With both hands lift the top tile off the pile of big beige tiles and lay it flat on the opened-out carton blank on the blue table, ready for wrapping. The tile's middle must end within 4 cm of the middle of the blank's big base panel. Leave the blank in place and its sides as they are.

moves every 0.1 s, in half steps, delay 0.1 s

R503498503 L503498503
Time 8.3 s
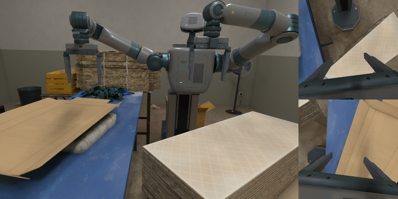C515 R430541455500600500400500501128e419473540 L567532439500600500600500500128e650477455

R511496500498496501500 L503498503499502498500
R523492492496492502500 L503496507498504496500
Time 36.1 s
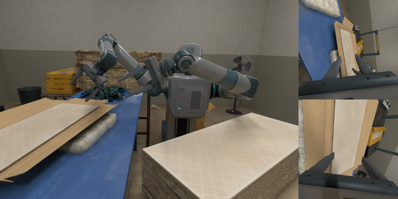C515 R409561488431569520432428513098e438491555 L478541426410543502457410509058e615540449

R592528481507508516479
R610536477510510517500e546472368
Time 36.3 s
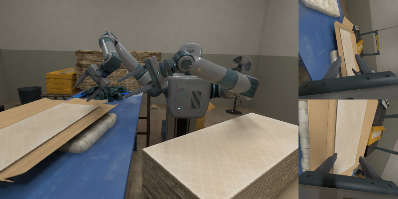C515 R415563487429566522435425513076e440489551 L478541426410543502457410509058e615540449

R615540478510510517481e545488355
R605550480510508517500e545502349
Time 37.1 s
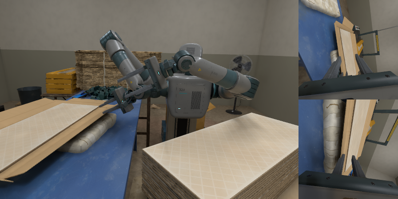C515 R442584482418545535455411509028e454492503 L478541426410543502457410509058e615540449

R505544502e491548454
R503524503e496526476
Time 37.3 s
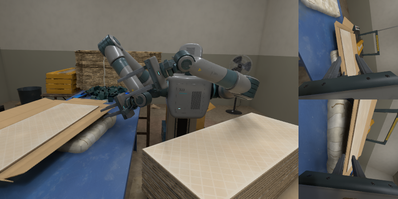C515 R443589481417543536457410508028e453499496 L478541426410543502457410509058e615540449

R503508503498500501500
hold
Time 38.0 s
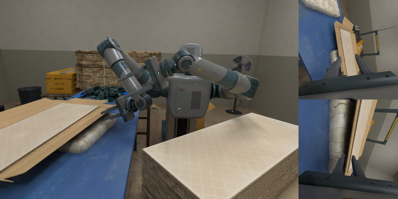C515 R443592482417542535458410509028e453501493 L478541426410543502457410509058e615540449

R457520512
R450524516
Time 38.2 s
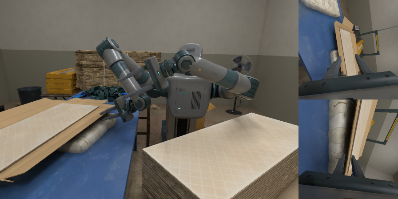C515 R441593482417542536458410509025e451502494 L478541426410543502457410509058e615540449

R447524515
R457520512
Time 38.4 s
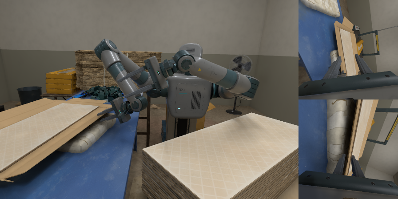C515 R436595483417542536458410509025e448504496 L478541426410543502457410509058e615540449

R467514510
hold
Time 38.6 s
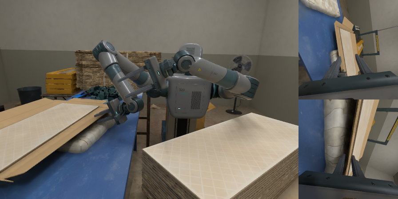C515 R432597484417543536458410509025e445506497 L478541426410543502457410509058e615540449

hold
hold
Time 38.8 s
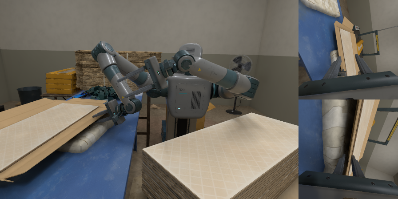C515 R430598485417543536458410509025e443507498 L478541426410543502457410509058e615540449

R501498502500500500490
hold
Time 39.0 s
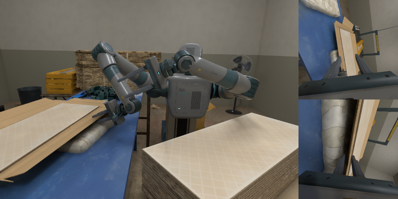C515 R430598485417542536458410509025e443507498 L478541426410543502457410509058e615540449

hold
hold
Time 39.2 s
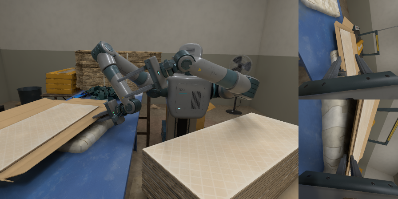C515 R430598485417543536458410509015e443507499 L478541426410543502457410509058e615540449

R503498501500500500485
hold
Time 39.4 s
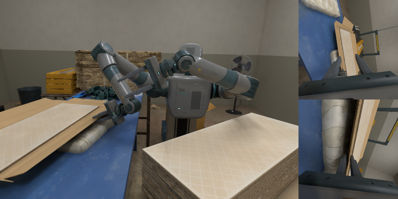C515 R430598485417543536458410509015e443507499 L478541426410543502457410509058e615540449

hold
R506498504
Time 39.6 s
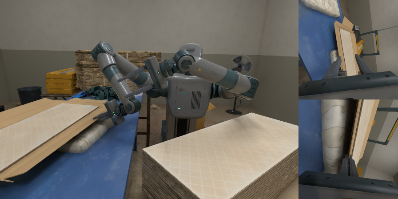C515 R430598485417542536458410509002e443507498 L478541426410543502457410509058e615540449

R511498506
R519498509500498500500
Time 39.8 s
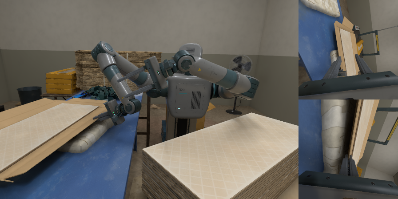C515 R430598485417542536458410509002e443507498 L478541426410543502457410509058e615540449

R528498514
R536496517501496497500
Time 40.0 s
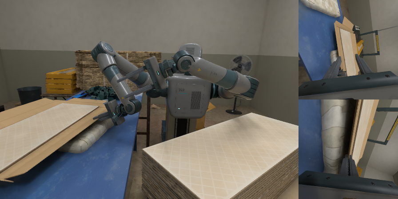C515 R430598485416541536459409509002e444507498 L477541426410544502457410509058e615540449

R540496517e507500490
R542496516
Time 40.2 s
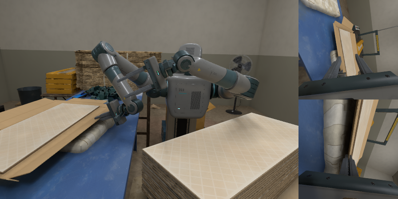C515 R432598486416541534459409508002e445506497 L477541426410543502457410509058e615540449

R540496515 L503498503
R534496513501500497500
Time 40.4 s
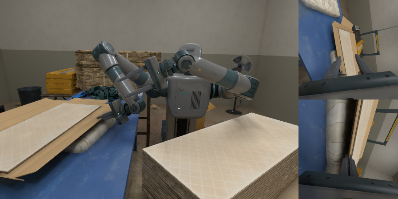C515 R435598487415541534459409508002e446506496 L478541426410543502457410509058e615540449

R529496511
R521496508501500497500 L503496503
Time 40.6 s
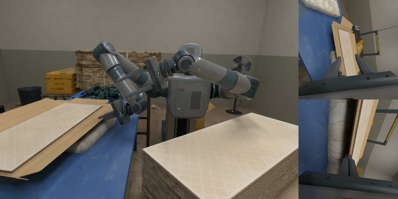C515 R437598488415541533459409508002e447506495 L478541426410543502457410509058e615540449

hold
hold
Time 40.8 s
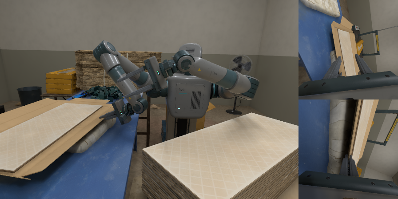C515 R437598488415541533459409508002e447506494 L478541426410543502457410509058e615540449

hold
R511496504501500497523
R510496502
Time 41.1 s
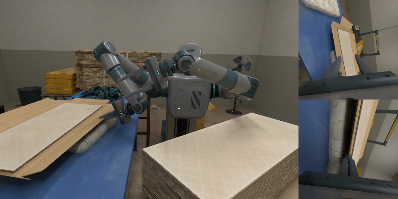C515 R437598488415541533459409508002e447506494 L478541426410543502457410509058e615540449

R513492499
R518490496499502498500
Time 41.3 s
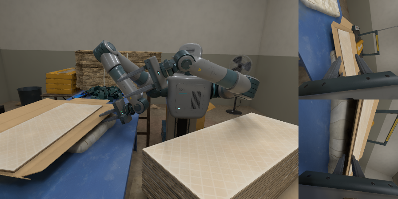C515 R439598489415542533458409507025e448506494 L478541426410543502457410509058e615540449

R532484494
R547476492 Le496494502
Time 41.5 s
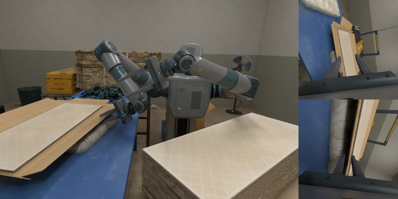C515 R440597488416542533458410507025e448505494 L478541426410543502457410509058e615540449

R555470491 L503498503
R557466490500500500507
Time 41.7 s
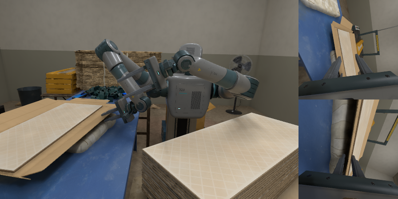C515 R443596488416542534458410508025e451503492 L478541426410543503457410509058e615540449

R549456492499500498500e530472500
R539444494500500496510e516466521
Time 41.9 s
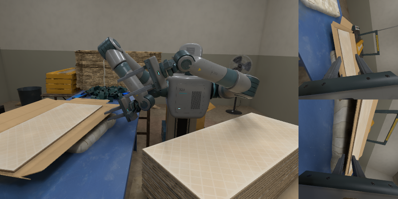C515 R448593487416542533458410508032e455501491 L478541426410543502457410509058e615539450

R523426498499500492500e497458554
R512414501497500488512e484454577
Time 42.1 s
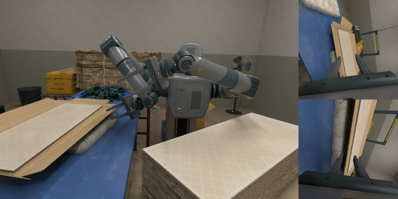C515 R451589486416543533457410508042e457498492 L478541426410543502457410509058e615539450

R502402504496502486500e470456596
R495400504497502484505
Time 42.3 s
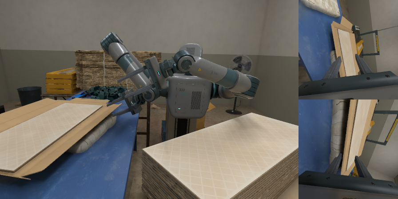C515 R452583486418546533454412508054e456494498 L478541426410543502457410509058e615539450

R493414503498500486500
R493432503498500490500
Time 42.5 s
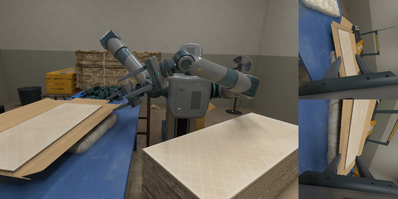C515 R452574486420550533450414509059e453491507 L478541426410543502457410509058e615539450

R495460502
R499478503
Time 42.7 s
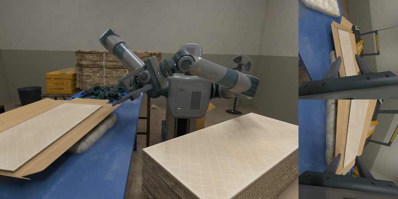C515 R451568486422554532446416510059e450489514 L478541426410543502457410509058e615539450

R501492502
hold
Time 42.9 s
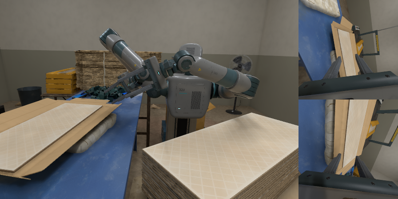C515 R451566486423555532445417510059e450488516 L478541426410543502457410509058e615539450

hold
hold
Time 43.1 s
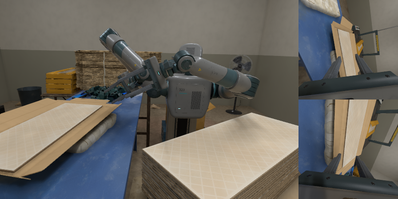C515 R451566486423554532446417510059e450488516 L478541426410543502457410509058e615539450

hold
hold
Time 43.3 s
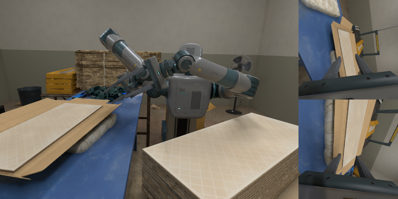C515 R451566486422554532446417510059e450488516 L478541426410543502457410509058e615539450

hold
hold
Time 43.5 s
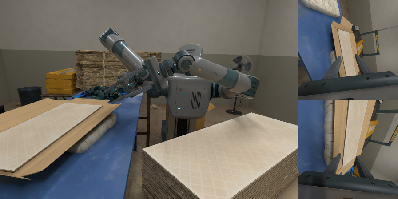C515 R451566486422554532446417510059e450488516 L478541426410543502457410509058e615539450

hold
hold
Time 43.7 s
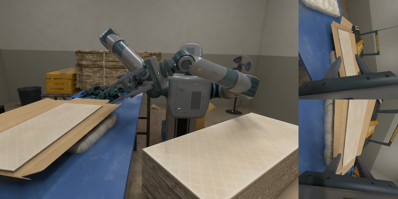C515 R451566486422554532446417510059e450488516 L478541426410543502457410509058e615539450

done
